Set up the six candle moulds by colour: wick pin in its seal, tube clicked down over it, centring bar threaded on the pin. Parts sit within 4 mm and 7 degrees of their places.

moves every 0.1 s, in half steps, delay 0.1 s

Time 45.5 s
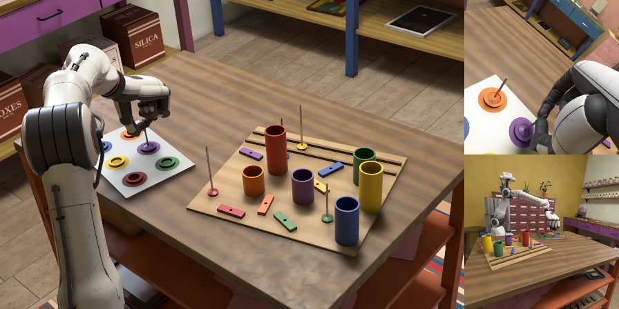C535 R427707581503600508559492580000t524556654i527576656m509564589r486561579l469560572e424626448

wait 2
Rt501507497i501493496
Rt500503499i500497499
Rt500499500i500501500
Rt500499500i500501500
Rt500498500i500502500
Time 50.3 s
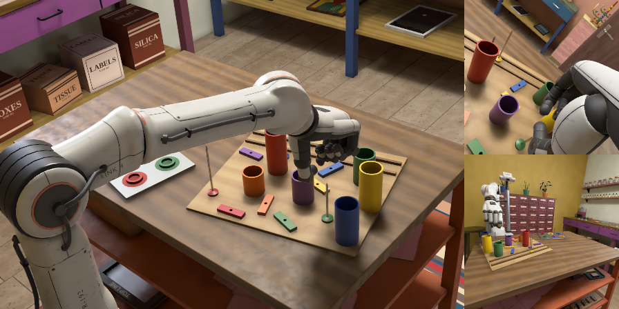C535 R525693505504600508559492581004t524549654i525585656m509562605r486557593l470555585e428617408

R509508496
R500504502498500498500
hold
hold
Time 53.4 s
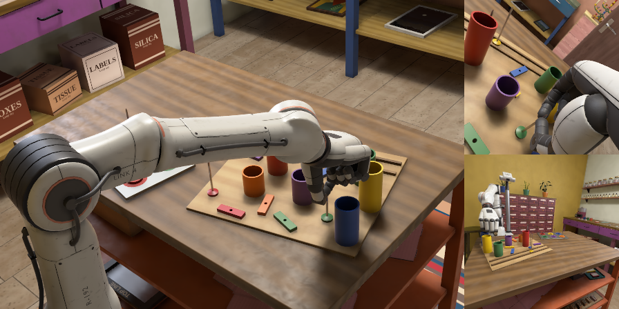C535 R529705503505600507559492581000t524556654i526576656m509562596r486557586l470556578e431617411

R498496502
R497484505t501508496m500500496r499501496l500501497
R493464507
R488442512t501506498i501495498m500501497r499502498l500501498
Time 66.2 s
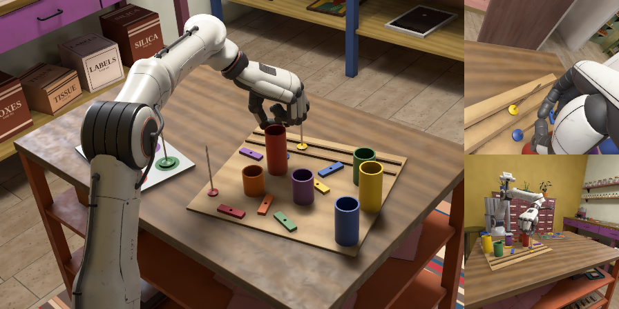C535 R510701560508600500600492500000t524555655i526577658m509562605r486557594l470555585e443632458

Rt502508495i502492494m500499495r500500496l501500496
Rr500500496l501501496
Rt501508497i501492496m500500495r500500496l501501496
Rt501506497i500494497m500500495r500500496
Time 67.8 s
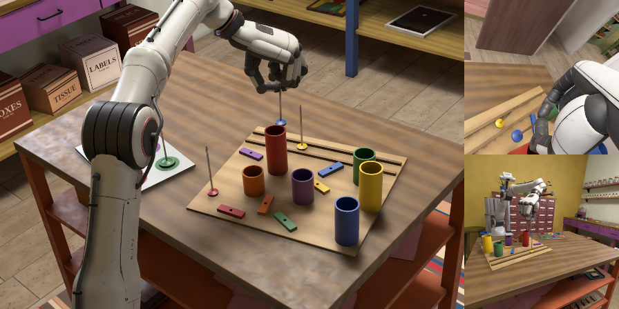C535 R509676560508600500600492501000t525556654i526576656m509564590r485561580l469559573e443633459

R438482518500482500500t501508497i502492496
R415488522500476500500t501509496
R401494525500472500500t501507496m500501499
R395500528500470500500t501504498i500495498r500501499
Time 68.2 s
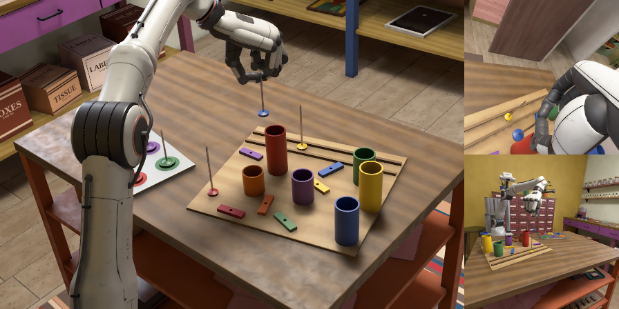C535 R497672563508600501599492513000t524556654i527576656m509564590r485561580l469559572e439630456

R395500528500468500500t501505498i500494497
R395502526500468502500t501506497
R395504526500470502500t502508497i502492496
R393506528500470502500t502509496i502492495
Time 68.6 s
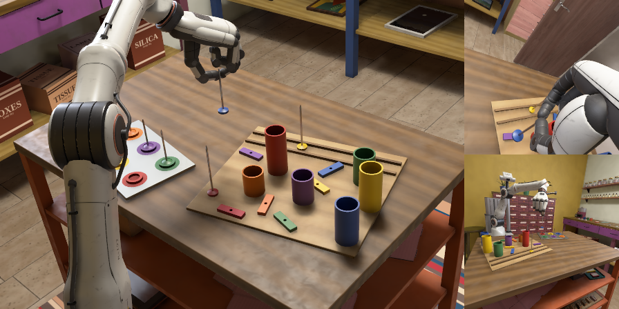C535 R471671568508600503592492538000t524556654i526576657m509564589r485562579l468559572e431627449

R395506528500470502500
R395506528500468502500i501491495
R395508526500468502500
R395512526501470504500
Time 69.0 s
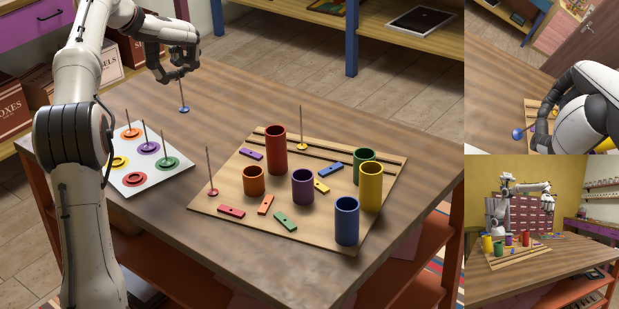C535 R448672574508600504581491558000t524556654i527576656m509564589r485562579l469559572e426626448

R395514528501470504500
R395518528500470502500
R397522527500470502500
R399530527502470502500
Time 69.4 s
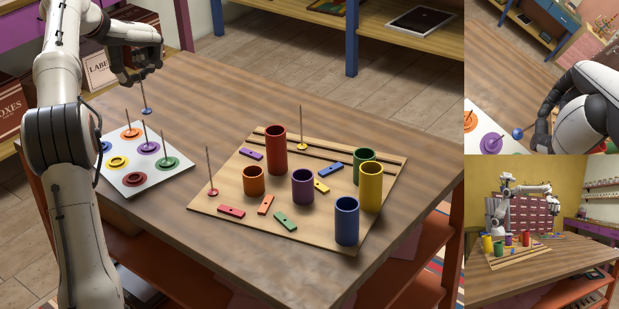C535 R427674578506600505568492573000t524556654i526576656m509564589r485562579l468559572e423627449

R401538527502470502500
R407548526500472502500
R417558524501476504500
R436568518501482504500
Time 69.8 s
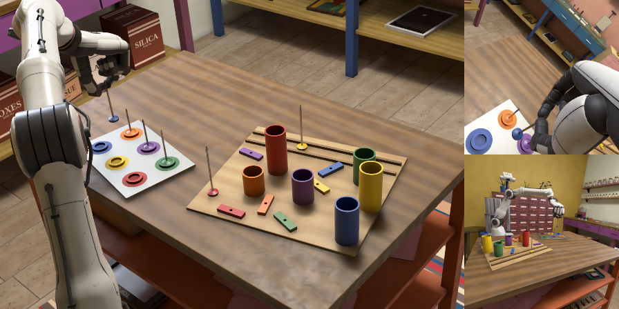C535 R406681583506600506550492586000t524556654i526576656m509564589r485562579l468559572e418628451

R458570514501488504500
R478558510
R493540505500498502500
R501520504
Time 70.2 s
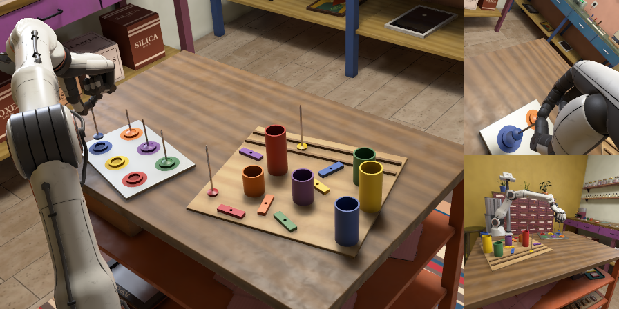C535 R395694586504600507541493591000t524556654i526576656m509564589r485562579l468559572e416630453

R501510504t501507497i501493497
Rt501505498i501496498
Rt501504499
hold
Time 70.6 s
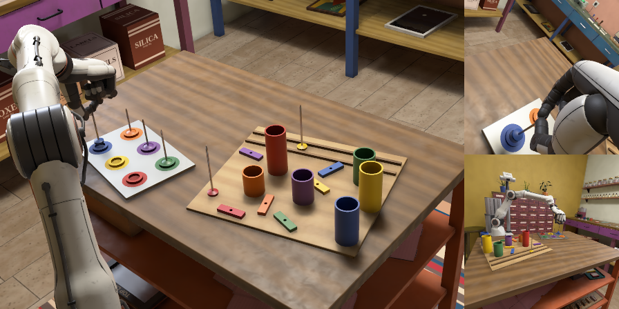C535 R395696586503600507541492591000t524556654i526576657m509564589r485562579l468559572e416630453

R499510504t501504498
R498518502
R498520502t501505498
R499516504
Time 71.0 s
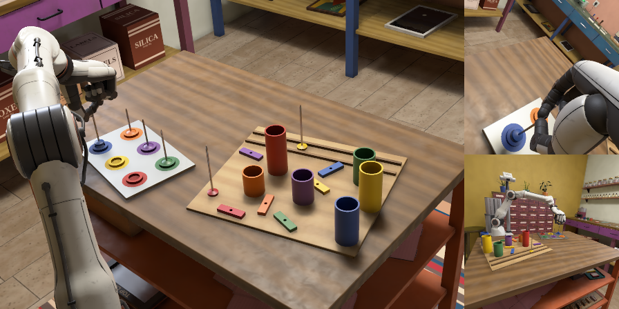C535 R395699586503600507541493591000t524556654i527576657m509564589r485562579l468559572e416630453

R502514512493500503500
R506512519483500505500
R505510517485500505500t501505498i501495498
R500508510t501506497i501494497
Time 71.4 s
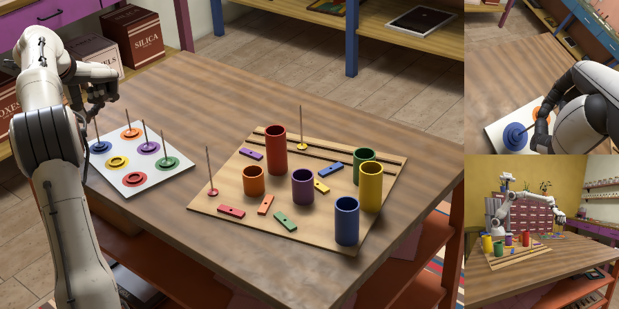C535 R396700588501600500541500591000t524556654i527576656m509564589r485562579l468559572e416633459

R497508496506500497500t501507497i501493497
R494508489515500493500t502508496i501492496
R490508481521500490500t502509496i501491495
R488510482521500490500t502510496i502490495
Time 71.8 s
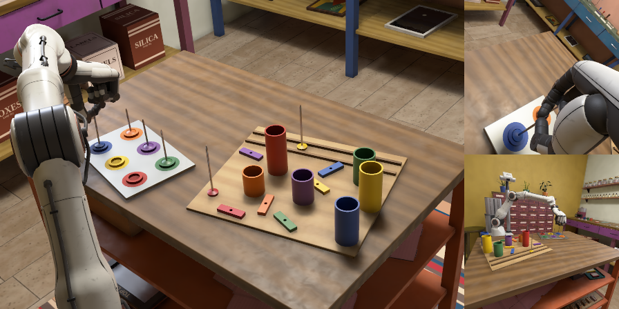C535 R395700586503600506541493591000t524556654i526576656m509564589r485562579l468559572e416630453

R492510487515500493500
R495510497
R502510510494500501500
R508510519483500505500
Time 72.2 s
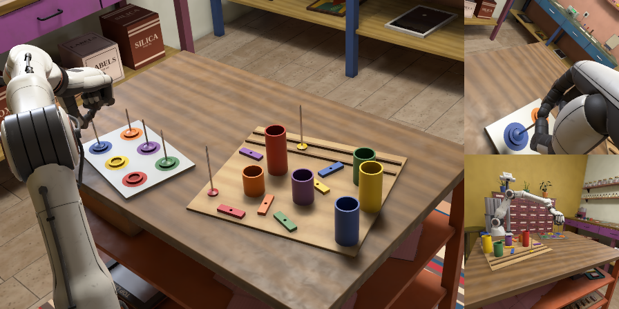C535 R394700584507599515541483590000t524556654i527576656m509564589r485562579l468559572e416628449

R511510524477500508500
R509510525478500510500
R505510517483500507500
R501510508
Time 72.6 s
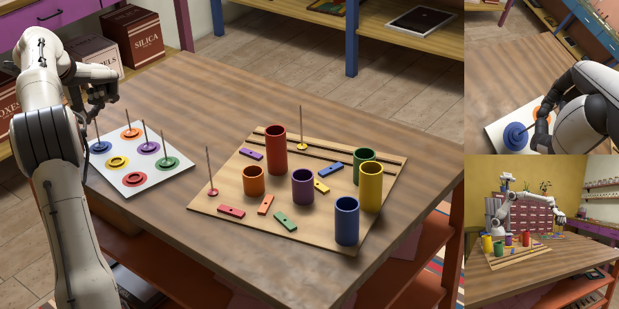C535 R396701587501600501541498591000t524556654i527576656m509564589r485562579l468559572e416633458

R497510496506500497500
R494510489515500493500
R491510483519500492500
R489510486519498492500
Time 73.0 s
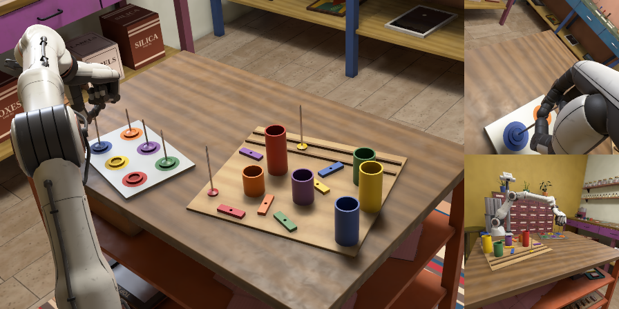C535 R395701586503600505541494591000t524556654i527576656m509564589r485562579l468559572e416630454

R492510491511500494500
R498510498
R502510510494500501500
R505510515487500505500
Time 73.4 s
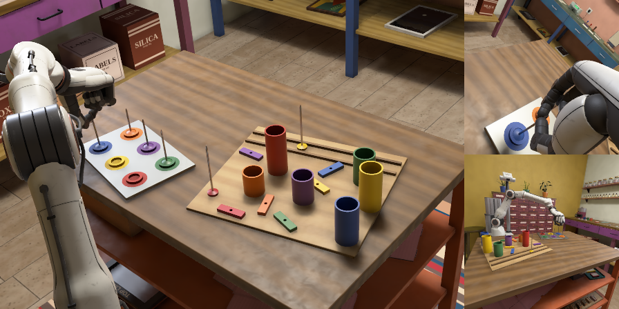C535 R394701585506599512541486590000t524556654i527576656m509564589r485562579l468559572e416628451

R505510515487500505500
R502510512491500504500
R501510504498500500500
R498510498504500499500
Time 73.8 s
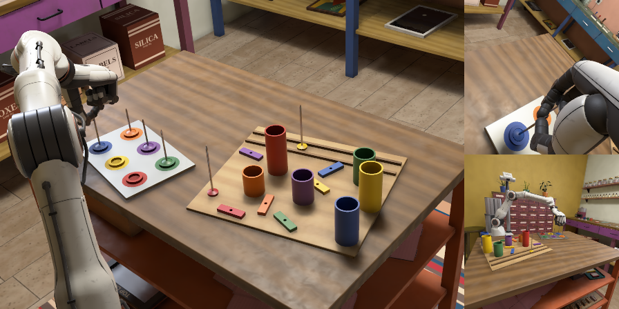C535 R395701587502600504541495591000t524556654i527576656m509564589r485562579l468559572e416631455

hold
hold
Rt503510495
hold
R500510502500500498500t502508496i501492496
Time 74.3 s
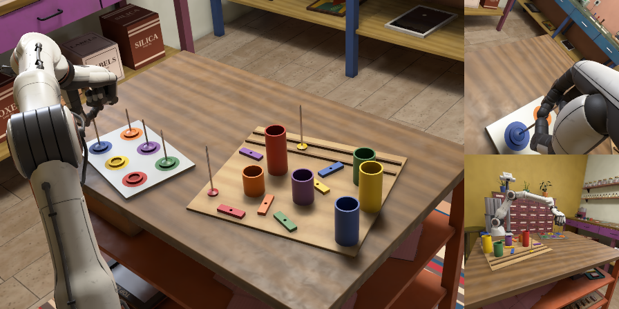C535 R395701586503600507541493591000t524556654i527576656m509564589r485562579l468559572e416630454

Rt501503499i500497499
Rt500499500i500501500
Rt500499500
Rt500498500i500502500
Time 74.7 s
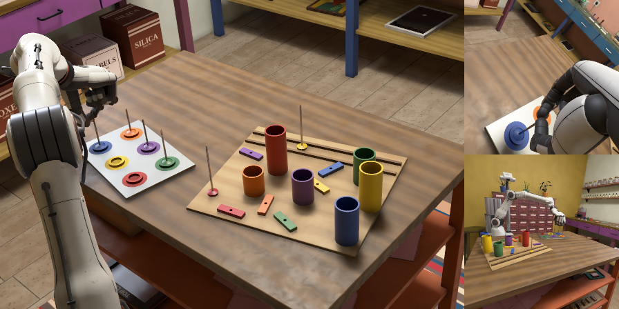C535 R395701586504600507541492591000t524555654i527577656m509564589r485562579l468559572e416630454

Rt500497500i500502500
R499504504t500494501i499507500m500499503r500499502l500499502
Rt500494501i499507500m500499508
Rt500497500i499505500m500499508r500497508l501499506
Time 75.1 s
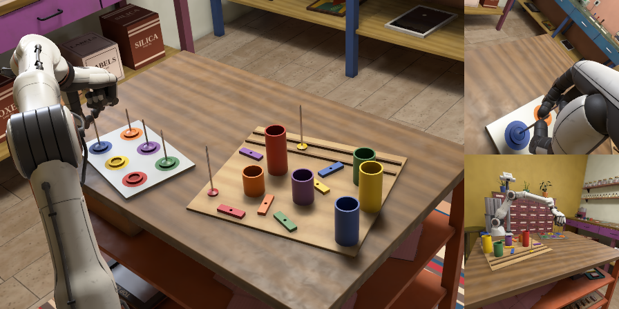C535 R395702586504600506541493591001t524551654i527582656m509564590r486561580l468558573e415630454

Rt500499500i499501500m499500509r500498505l502496506
Rm499499508r500498509l502498508
Rm500498506r500499507l501499506
Rm500499505r500499506
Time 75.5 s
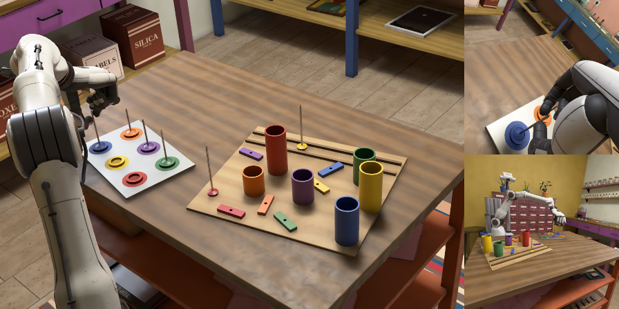C535 R395702586504600507541493591004t524548654i525585656m509562603r486558591l470555582e415630454

Rl500500502
Rl500500501
R501502504r500500501
R501490504l501500501
R501476504
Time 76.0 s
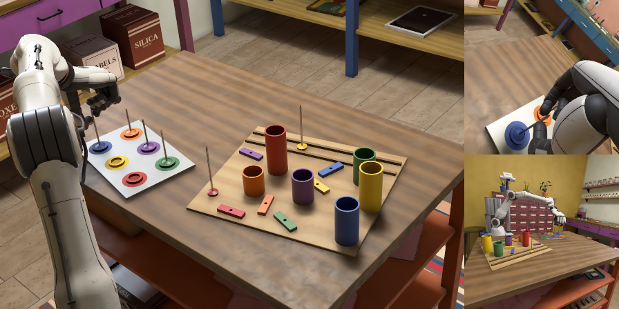C535 R395702586504600507541493591003t524549654i525585656m509561605r486557593l469556584e416630454

R500460502
R502454502
R520460500
R545474500
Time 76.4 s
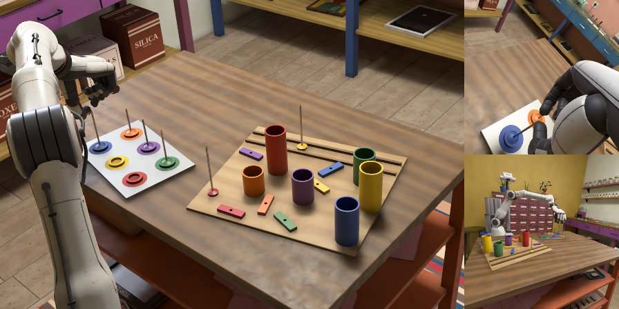C535 R396692586504600507541492591003t524549654i525585656m509561605r486557594l470555585e417629453

R572484495498502500500
R594486491
R606490490500502500500
R608494490500504500500
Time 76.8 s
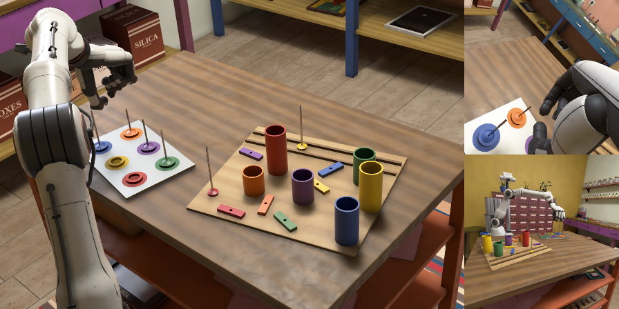C535 R413687584504600506542493591003t524549654i525585656m509561605r486557594l470555585e423626448

R608498490500504500500
R610500490
R610500490500502500500
R608500490500504498500
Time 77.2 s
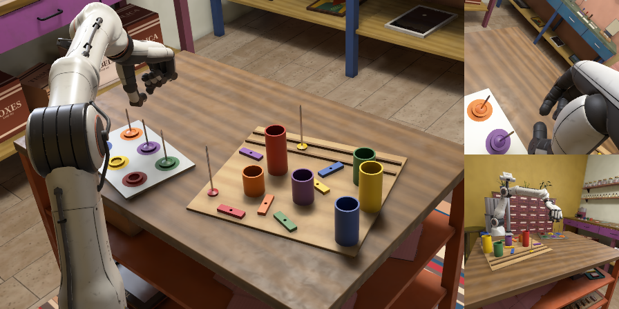C535 R434686581503600507543493590003t524549654i525585656m509561605r486557594l470555585e428624444

R608502488500504498500
R608502488
R610502490500504498500
R610502490
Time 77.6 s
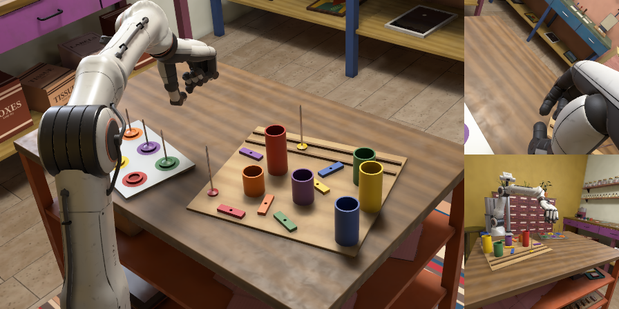C535 R462686577503600506545493589003t524549654i525585656m509561605r486557594l470555585e435623441

R608504490502504500500
R608504490
R610504490500504498500
R610504490
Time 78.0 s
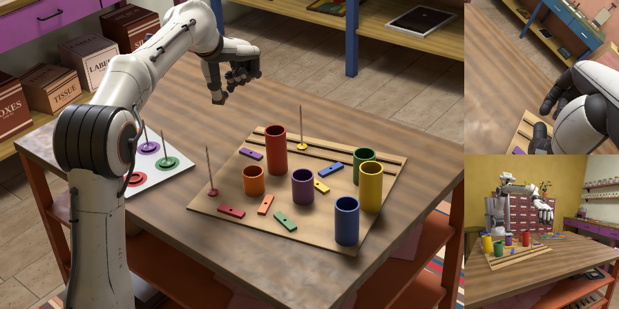C535 R486686574503600507547492588003t524549654i525585656m509561605r486557594l470555585e441624443

R608506490
R608506490500504500500
R598506490
R584508492
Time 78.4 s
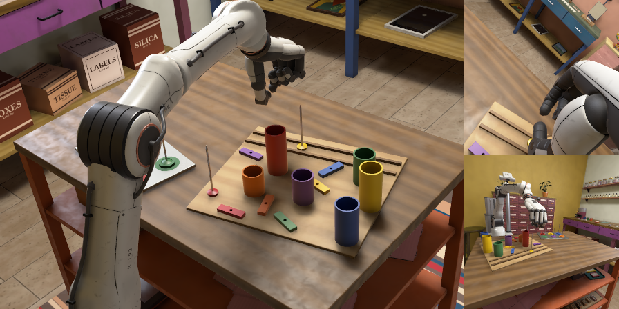C535 R507686571503600506549493587003t524549654i525585656m509561605r486557594l470555585e447627445

R558510495502502498500
R536510499
R514506501
R503504504
